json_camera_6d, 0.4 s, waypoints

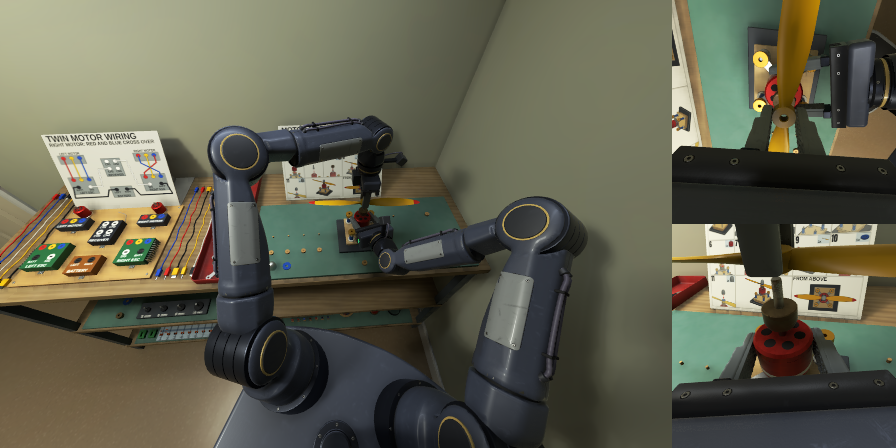R 90 -21 781, -32 -56 77, 94 -26 20, 57. L 91 -74 709, 0 62 78, 8 78 -62, 25. Base. Head 20 52. Camera 716, 0 -62 -79
{"right": {"position": [0.090, -0.021, 0.781], "rotation": [-0.086, -0.789, -0.608, 0.944, -0.259, 0.203], "gripper": 0.057}, "left": {"position": [0.091, -0.074, 0.709], "rotation": [0.997, -0.059, 0.051, 0.077, 0.782, -0.618], "gripper": 0.025}, "base": [0.000, 0.000, 0.000], "head": [0.352, 0.901]}

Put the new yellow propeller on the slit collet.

{"right": {"position": [0.090, -0.021, 0.782], "rotation": [-0.082, -0.790, -0.608, 0.947, -0.252, 0.199], "gripper": 0.047}, "left": {"position": [0.091, -0.070, 0.715], "rotation": [0.992, -0.100, 0.082, 0.130, 0.782, -0.610], "gripper": 0.000}, "base": [0.000, 0.000, -0.001], "head": [0.336, 0.898]}
